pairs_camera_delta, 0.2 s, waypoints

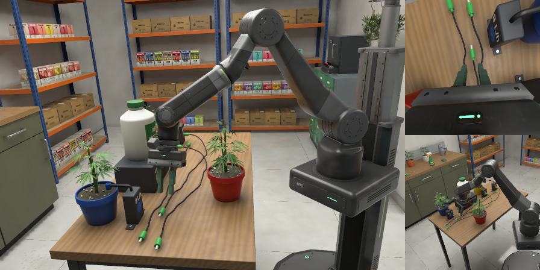R -113 168 926, -4 100 0, -96 -4 29, 25. Base. Camera 513, -5 -95 -32

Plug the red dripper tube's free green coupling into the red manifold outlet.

position x=-10 y=+25 z=-23 rotation rx=-0.6 ry=-3.2 rz=-0.8 | base forward=+0 left=+0 turn_left=+0.0
